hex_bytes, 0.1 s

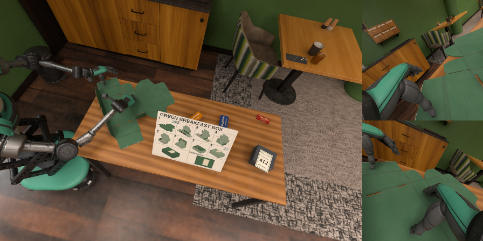R -285 1047 688, -24 95 18, 45 -5 89, 96, tips 15 -10 123, 21 104 125, 4 106 125, -12 107 122, -28 104 102. L -418 1033 888, 36 92 12, -63 34 -70, 96, tips 15 14 122, 21 -106 124, 4 -106 125, -13 -107 122, -28 -104 102. Base. Camera 1065, 8 87 48, 100 -9 0

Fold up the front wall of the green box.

80A7FB7E58008008000008008008008008008008008008008008008008008008008087FD7D2800800800000800800800800800800800800800800800800800800800800800800
